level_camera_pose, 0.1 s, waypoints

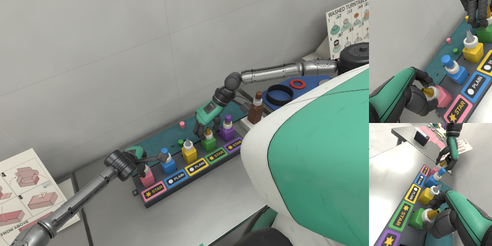R 29 654 522, 1 100 0, -92 1 -40, 27, tips 15 27 124, 24 69 125, 6 69 125, -10 40 61, -21 40 55. L -205 654 384, -1 100 -2, 16 -1 -99, 27, tips 15 -26 124, 24 -68 125, 6 -69 125, -10 -40 59, -22 -40 54. Base. Camera 776, -7 74 66, 100 10 0
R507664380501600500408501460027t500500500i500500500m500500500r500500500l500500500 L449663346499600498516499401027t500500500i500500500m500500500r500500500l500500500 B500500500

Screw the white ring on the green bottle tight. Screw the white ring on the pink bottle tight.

R507663380501600500400501510013t502515495i499491498m500492497r500501497l500501498 L448663346500600499466499406013t502485496i499509498m500506498r500499497l500499498
